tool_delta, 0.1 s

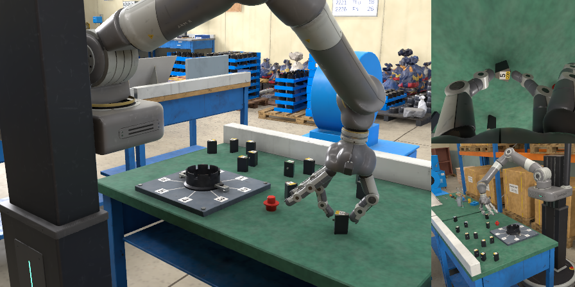R 299 456 1054, -8 100 3, -93 -9 36, 36, tips 0 -31 176, 30 122 160, 0 28 178, -30 122 159. Base. Camera 512, 0 26 96, 100 1 0

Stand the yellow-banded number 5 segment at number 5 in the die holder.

R500500500500500500499t500502500i500504496m500499500r500503497 B500500500
